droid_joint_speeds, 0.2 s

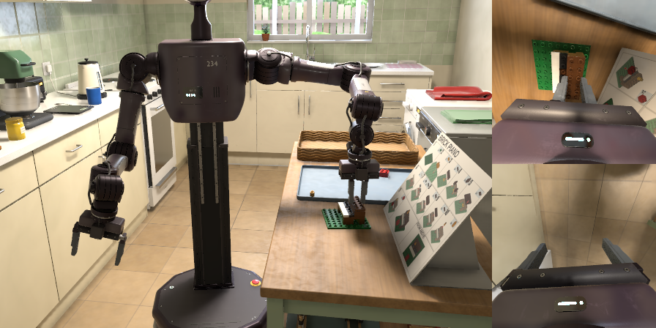R joints 17 11 -3 82 -22 -100 26, 529 -302 -16, -1 -27 -96, 8 96 -27, 110. L joints 51 79 -60 94 -82 -8 98, 413 460 69, 0 1 -100, 8 100 1, 24. Torso joints 733. Base. Camera 1653 51 623, -94 6 -33, 6 100 -2

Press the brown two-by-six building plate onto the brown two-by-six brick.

[-0.01, 0.00, 0.01, 0.02, 0.00, 0.00, 0.00, 0.00, -0.01, 0.05, 0.02, 0.06, 0.03, 0.03, 0.02, 0.68, 0.001, 0.000, 0.000, 0.00]
